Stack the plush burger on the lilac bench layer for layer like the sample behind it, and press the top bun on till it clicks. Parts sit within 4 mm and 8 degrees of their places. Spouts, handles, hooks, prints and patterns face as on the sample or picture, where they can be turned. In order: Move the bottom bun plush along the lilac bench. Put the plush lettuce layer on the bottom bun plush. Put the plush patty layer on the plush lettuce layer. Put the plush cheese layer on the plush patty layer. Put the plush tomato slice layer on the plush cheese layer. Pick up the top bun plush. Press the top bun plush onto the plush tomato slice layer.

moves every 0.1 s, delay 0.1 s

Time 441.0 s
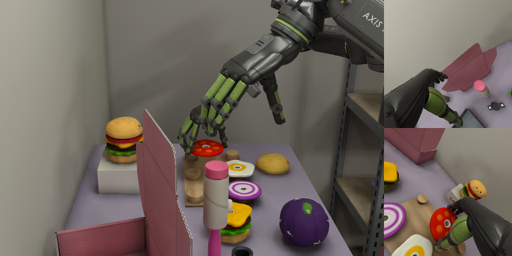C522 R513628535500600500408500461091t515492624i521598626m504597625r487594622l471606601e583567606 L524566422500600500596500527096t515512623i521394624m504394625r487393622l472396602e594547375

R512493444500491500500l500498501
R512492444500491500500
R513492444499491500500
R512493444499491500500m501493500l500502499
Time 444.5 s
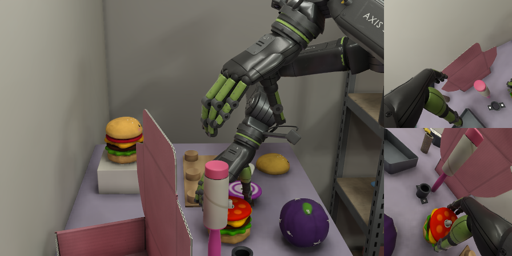C522 R524636476500600500425500434091t515492624i521598626m504597625r487594622l472605601e551582569 L524566422500600500596500527096t515512623i521394624m504394625r487393622l472396602e594547375

Rt500499500i500503499m500502500r500502500l500502499
R501498500t500497499i500505498m500505500r500505500l500505497
R501489501t500494497i500513495m500514498r500514499l500508494
R501478503t500492496i500510495m500512498r500515498l500504497
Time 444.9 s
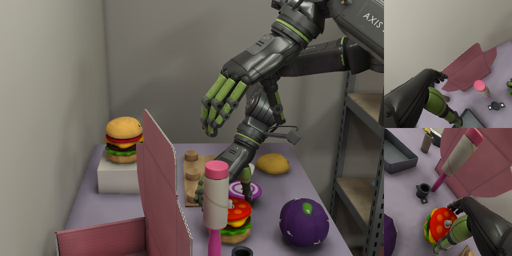C522 R524636476500600500425500434096t515489623i521599626m504599625r487596622l472608600e551582569 L524566422500600500596500527096t515512623i521394624m504394625r487393622l472396602e594547375

R501474516t500496497i500510495m500507498l500499501
R502477532500501500500t500499500i500505498l500496503
R503486545
R503495550500502500500
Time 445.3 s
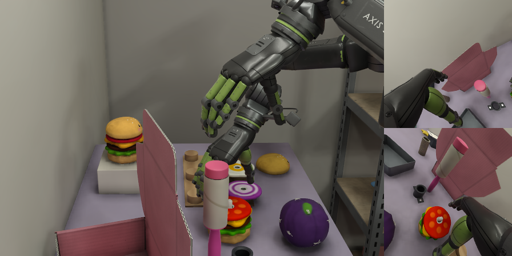C522 R524627482499600500425500434096t515483620i521607624m504611623r487611620l472610598e553577576 L524566422500600500596500527096t515512623i521394624m504394625r487393622l472396602e594547375

R505502552t500501500i500502499
R508503551500501499500
R512503550500502499500
R515503549500502500500
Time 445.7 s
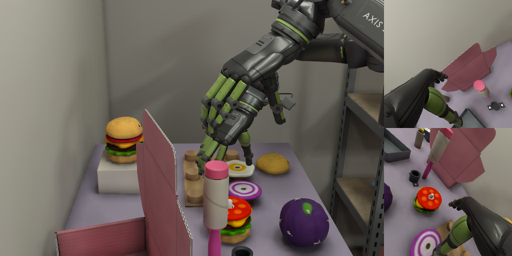C522 R526627505500600500423500436096t515484621i521608623m504611623r487611620l472608599e567572594 L524566423500600500596500527096t515512623i521394624m504394625r487393622l472396602e594547375

R519503548500502500500
R522503547
R526503545500502500500
R529503543
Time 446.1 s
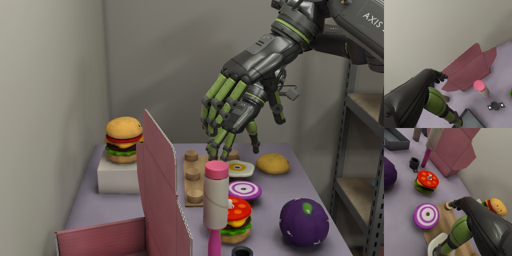C522 R533628526500600499422499438096t515484621i521607624m504611623r487611620l472608599e588565608 L524566423500600500596500527096t515512623i521394624m504394625r487393622l472396602e594547375

R533503540501502500500
R535503538e554477508
R537503535500501499500
R537505533500502499500
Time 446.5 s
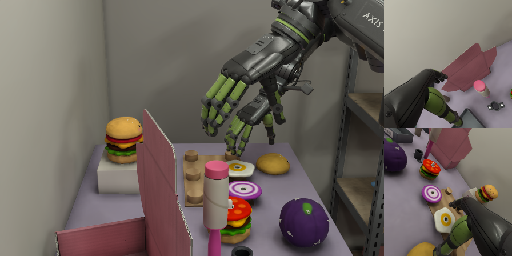C522 R546630544499600500420499440096t515484621i521607624m504611623r487611620l472608599e611555614 L524566423500600500596500527096t515512623i521394624m504394625r487393622l472396602e594547375

R533510528e534472495
R526513521500501500500e517475494
R515513512e504487497
R507512505e497498500
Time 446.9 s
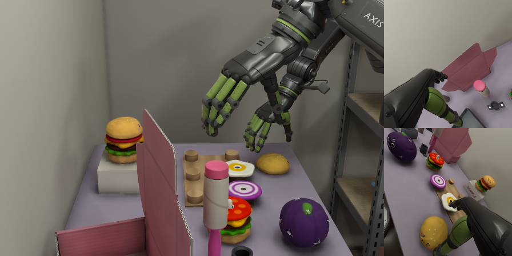C522 R560634557499600500419499442096t515484621i521607624m504611623r487611620l472608599e627544613 L524565423500600500596500527096t515512623i521394624m504394625r487393622l472396602e594547375

R502507501e496501501
R501502500e497499500
Re498499500
hold
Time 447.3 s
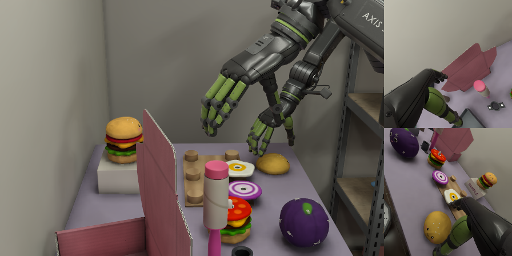C522 R561638558500600499419499442096t515484621i521607624m504611623r487611620l472608599e626543613 L524566423500600500596500527096t515512623i521394624m504394625r487393622l472396602e594547375

hold
hold
hold
hold
R501499498
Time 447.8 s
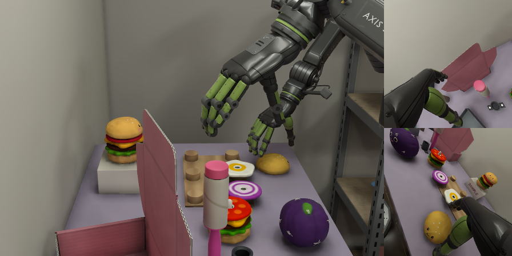C522 R561638559500600499419500442096t515484621i521607624m504611623r487611620l472608599e625543613 L524566423500600500596500527096t515512623i521394624m504394625r487393622l472396602e594547375

hold
hold
hold
R500505499
R499512499
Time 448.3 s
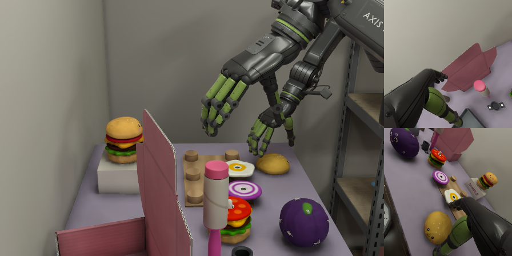C522 R561638558500600499419500442096t515484621i521607624m504611623r487611620l472608599e625543613 L524566423500600500596500527096t515512623i521394624m504394625r487393622l472396602e594547375

R499518499
R500521499
R501518499
R501512499
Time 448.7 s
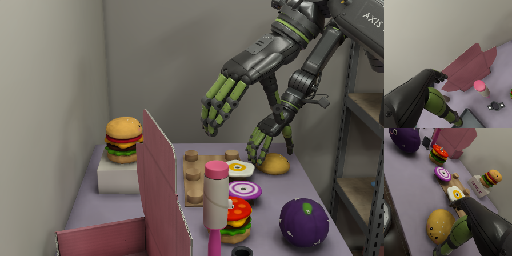C522 R561646558500600499419500442096t515484621i521607624m504611623r487611620l472608599e623550614 L524566423500600500596500527096t515512623i521394624m504394625r487393622l472396602e594547375

R501506499
hold
hold
hold
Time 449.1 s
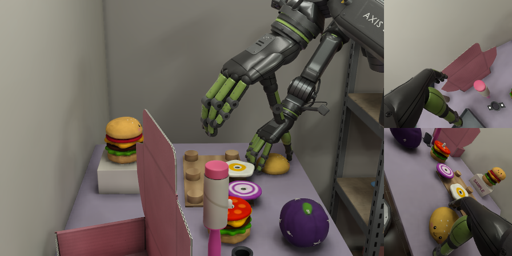C522 R561649558500600500419500442096t515484621i521607624m504611623r487611620l472608599e622553615 L524566422500600500596500527096t515512623i521394624m504394625r487393622l472396602e594547375

Rt500505503i500494502m500495503r500494502l500496503
hold
Rt500505502i501494501m500495502r500495501l500495503
Rt500504501m500495500r500494500l500496502
Ri500501499m500496500r500495500
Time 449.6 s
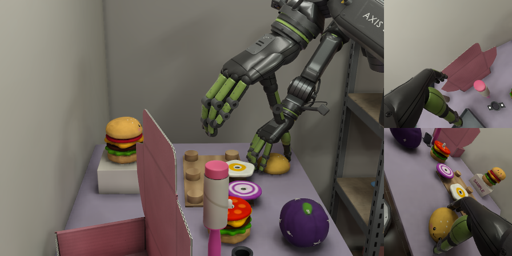C522 R561649558500600500419500442096t516489623i521597627m504605626r487605621l472603603e622553615 L524566423500600500596500527096t515512623i521394624m504394625r487393622l472396602e594547375

Rt500497499i500507498m500496500r500494500l500501500
R501499499m500495500r500494500
Rr500494500
Ri500504499m500495500r500494500l500499501
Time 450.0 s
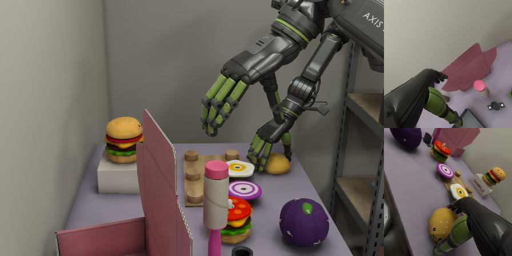C522 R561649558500600500419500442096t516487623i521601626m504599625r487596621l472603603e622553615 L524566423500600500596500527096t515512623i521394624m504394625r487393622l472396602e594547375

Rm500495500r500494500l500498501
Rm500495500r500494500l500497502
Rm500495500r500494500l500496502
Rm500495500r500494500l500496502
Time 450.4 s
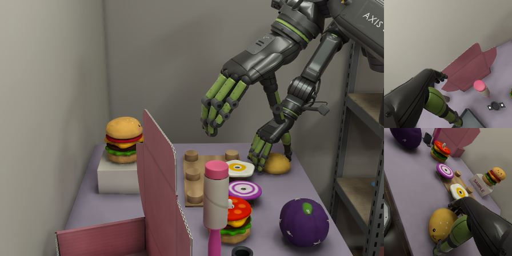C522 R561649558500600500419500442096t516486622i521604625m504593625r487589621l472600605e622553615 L524566423500600500596500527096t515512623i521394624m504394625r487393622l472396602e594547375

Rm500495500r500495500
Rm500495500r500499500l500498501
Rt499516504i500492502m500498500r500507500l500497501
Rt500533505i500484503m500495499l500497501
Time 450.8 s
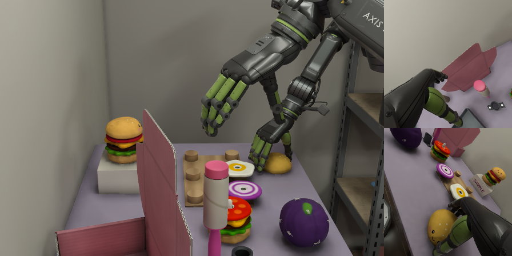C522 R561649558500600500419500442096t516485622i521603625m504589625r487585621l472596607e622553615 L524566423500600500596500527096t515512623i521394624m504394625r487393622l472396602e594547375

Rt501545503i499478503m500489498
R501494499t501538502m500482498r500498500
R499485499t501539502i499481501m501477497r500494500l500497501
R494474494m501476497r500493500
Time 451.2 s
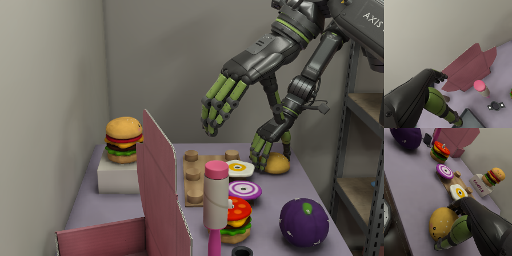C522 R561648558500600500419500442086t516494625i521595627m503594625r487591621l472593608e622553615 L524566423500600500596500527096t515512623i521394624m504394625r487393622l472396602e594547375

R486467485500498500500t499540501
R477469478501497500500m501479497
R469478471500497500500
R464485466500497500500
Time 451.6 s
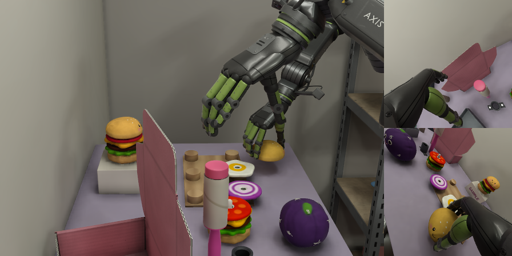C522 R553636551500600500420500439085t517492624i521593627m503592625r487589621l472590608e618548614 L524565422500600500596500527096t515512623i521394624m504394625r487393622l472396602e594547375

R464488463500496501500
R468489461500496501500
R471489459500496501500t498541501
R474489457500496501500
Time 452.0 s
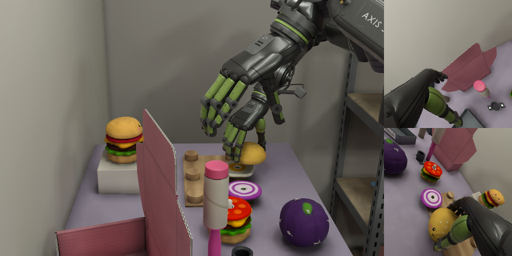C522 R538631535500600500424500435085t517492624i521593627m503592625r487589621l472590609e600559613 L523566423500600500596500527096t515512623i521394624m504394625r487393622l472396602e594547375

R477489455500496500500
R481489453500496500500e453518475
R484489451500496501500t497541501r501495500e455515472
R487489451500496501500
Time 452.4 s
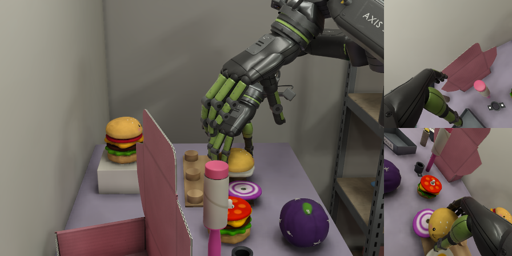C522 R529627515500600500428500431085t516492624i521593627m503592625r487589621l472590609e579570603 L524566422500600500596500527096t515512623i521394624m504394625r487393622l472396602e594547375

R492489450500496500500
R495489449500496501500
R498490449500496501500
R500493453500496501500
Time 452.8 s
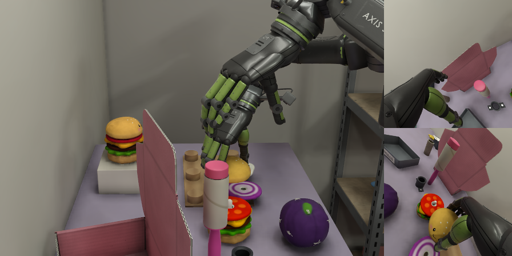C522 R525623493500600500432500426085t515492624i521593627m504592625r487589621l472590609e562575588 L524566422500600500596500527096t515512623i521394624m504394625r487393622l472396602e594547375

R501497459500497500500t498540502
R501502470499498500500
R501506483
R502507493
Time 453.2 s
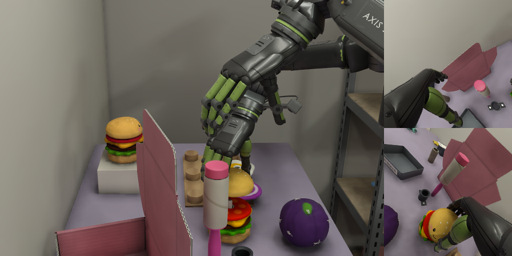C522 R525623477500600500436500424085t515492624i521592627m504592625r487589621l472590609e552578573 L524566422500600500596500527096t515512623i521394624m504394625r487393622l472396602e594547375

hold
R501500500
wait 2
Rt500540502i500485500
hold
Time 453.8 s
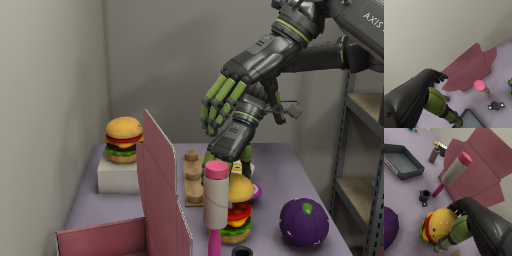C522 R525624476500600500436500424085t514492624i521592627m504592625r487589621l472590609e552580572 L524566422500600500596500527096t515512623i521394624m504394625r487393622l472396602e594547375

R501499501
hold
hold
hold
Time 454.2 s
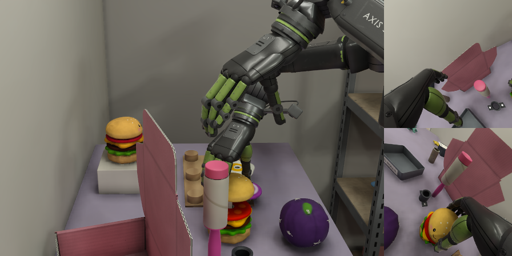C522 R525624476500600500436500424085t515492624i521592627m504592625r487589621l472590609e552580572 L524566422500600500596500527096t515512623i521394624m504394625r487393622l472396602e594547375

R499500499500497500500
R498502497500495500500
R498506497500496500500t500539502i499485501m501480498r500496500
R499510498500497500500
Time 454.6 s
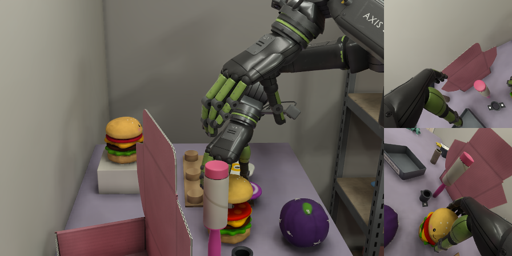C522 R524625476500600500439500421085t515492624i521592627m504592625r487589621l472590609e552580572 L524566422500600500596500527096t515512623i521394624m504394625r487393622l472396602e594547375

R500512499
R501513499
R501512499
R501511500
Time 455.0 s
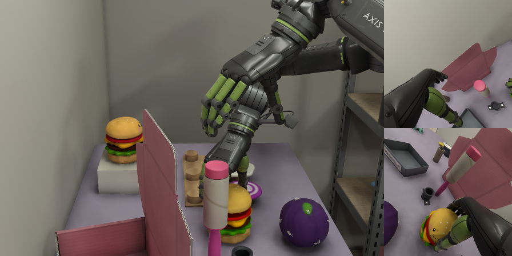C522 R524631475500600499441500420085t515492624i521592627m504592625r487589621l472590609e552582571 L524566422500600500596500527096t515512623i521394624m504394625r487393622l472396602e594547375

R501510501
R502513501
R501514501501500500500
Rt501545502m500484498
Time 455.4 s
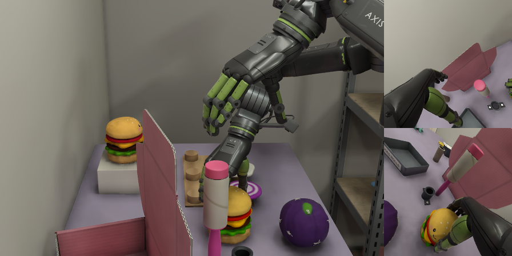C522 R524632475499600499440499420086t515490624i521591627m504591625r487588621l472590609e552583571 L524565422500600500596500527096t515512623i521394624m504394625r487393622l472396602e594547375

hold
Rr500498500
R502512502
R502506502
R501500502
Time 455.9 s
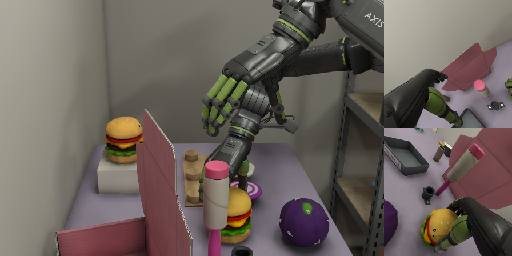C522 R524632475499600500441499420086t515491624i521591627m503591625r487588621l472590609e552583570 L524565422500600500596500527096t515512623i521394624m504394625r487393622l472396602e594547375

R501495502i500484501r501496500
R501492501
R502491500t500543501m501482498r501494500
hold
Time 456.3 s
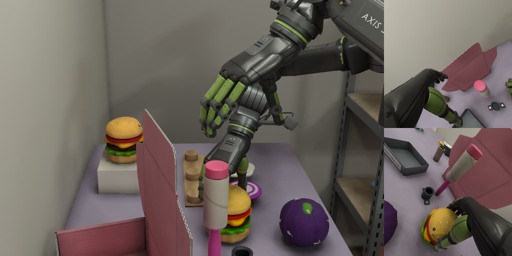C522 R524631475500600500441500420085t516492624i521593627m503592625r487589621l472590609e552582571 L523566422500600500596500527096t515512623i521394624m504394625r487393622l472396602e594547375

hold
hold
hold
R501498500500503500500
R501499500500508500500t499542501
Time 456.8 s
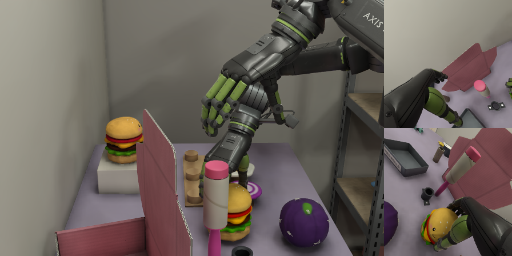C522 R524630475500600500441500420085t516492624i521593627m503592625r487589621l472590609e552582571 L524566422500600500596500527096t515512623i521394624m504394625r487393622l472396602e594547375

R501499500499512500500
R501500500500515500500
R501500500500516500500
R501500500500514501500
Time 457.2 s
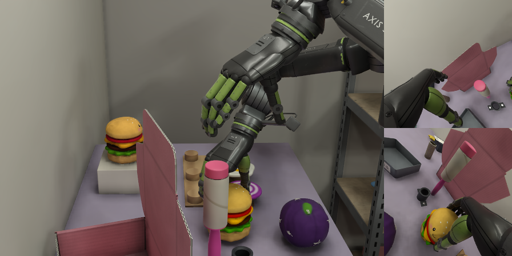C522 R524630475500600500428500430085t516492624i521593627m503592625r487589621l472590609e552583570 L524566422500600500596500527096t515512623i521394624m504394625r487393622l472396602e594547375

R501503500500509501500
R502506500500505500500t498542501
R501504500
hold
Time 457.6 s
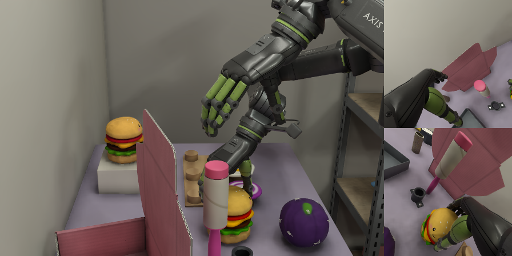C522 R524632475499600499419499442085t516492624i521593627m503592625r487589621l472590609e551586567 L524566422500600500596500527096t515512623i521394624m504394625r487393622l472396602e594547375

hold
hold
R502502501501500500500t499521503i500491501m501491500r500497500
R502503501t500501500i500499500m500499500r500500501
R502503500500500500500t500498499i500502500m500502500r500502500l500502500
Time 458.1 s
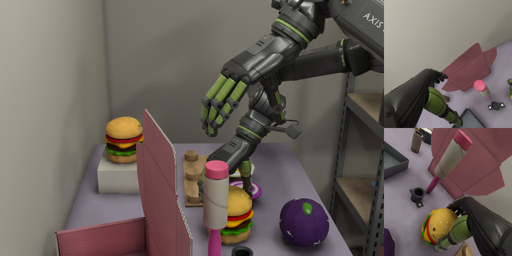C522 R524632475500600500418500443086t515492624i521593627m504593625r487589621l472590609e551586567 L524566422500600500596500527096t515512623i521394624m504394625r487393622l472396602e594547375

Rt500497499i500504500m500504500r500504500l500504499
R502501501t500493497i500511497m500517499r500517499l500512494
R501497501t500490495i500513495m500517497r500518498l500515492
R501490500t500496498m500511498r500513498l500512493
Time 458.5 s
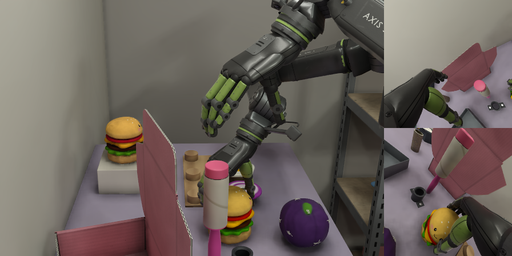C522 R524633475500600500418500443096t515487622i521599626m504600626r487596622l472596607e551586567 L524566422500600500596500527096t515512623i521394624m504394625r487393622l472396602e594547375

R501481500t500501500i500509496r500506498l499508495
R501471500
R501463501m501499500
R505458502l499504497
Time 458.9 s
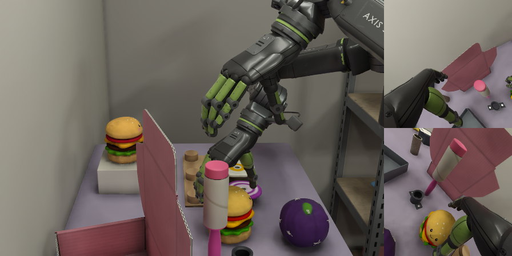C522 R524625475500600500418500443096t515484621i521606624m503611623r487610619l472606601e550583567 L524566422500600500596500527096t515512623i521394624m504394625r487393622l472396602e594547375

R508456504
R511459507
R513465509
R512474508
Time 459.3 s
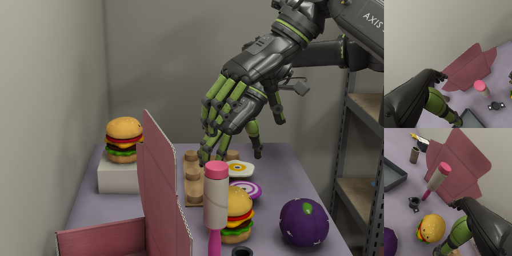C522 R527608477500600500418500443096t515484621i521606624m504610623r487611619l472606601e548574568 L524566422500600500596500527096t515512623i521394624m504394625r487393622l472396602e594547375

R509483505
R505491502
hold
R501499500
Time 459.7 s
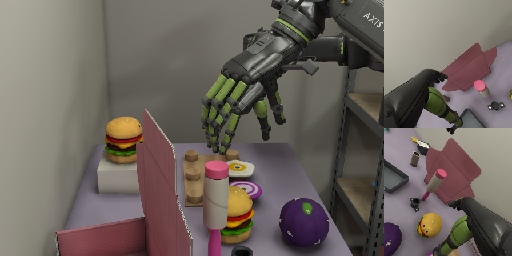C522 R530600480500600500418500443096t515484621i521606624m504610623r487611619l472607601e548570569 L524566422500600500596500527096t515512623i521394624m504394625r487393622l472396602e594547375

hold
hold
hold
hold
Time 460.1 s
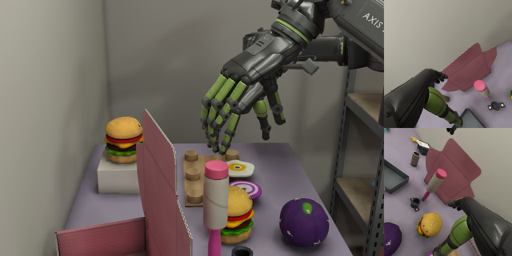C522 R530600480500600500418500442096t515484621i521606624m504610623r487611619l472607601e548570569 L524566422500600500596500527096t515512623i521394624m504394625r487393622l472396602e594547375

hold
hold
hold
